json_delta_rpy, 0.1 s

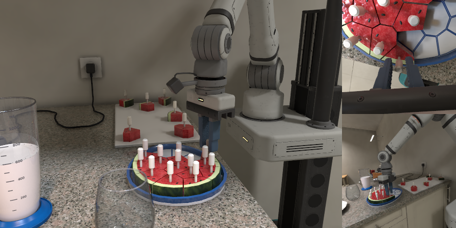R 391 405 65, 0 0 -100, 39 -92 0, 22. Camera 581 1024 323, -16 -95 -28, -99 17 -1

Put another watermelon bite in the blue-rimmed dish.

{"arm": {"position": {"x": 0.1, "y": 0.1, "z": 15.6}}}
